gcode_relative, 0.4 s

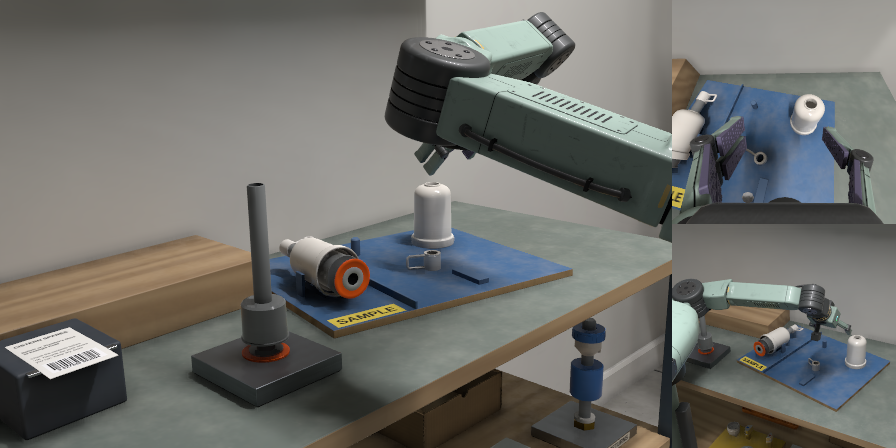R 721 -426 187, 66 -22 -72, -33 -95 0, 95. Camera 248 769 421, 48 -84 -26, -87 -49 -4

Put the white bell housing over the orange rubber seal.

G91 G1 X14.0 Y-52.6 Z-26.0 A-0.3 B-0.4 C-2.6 S94.7
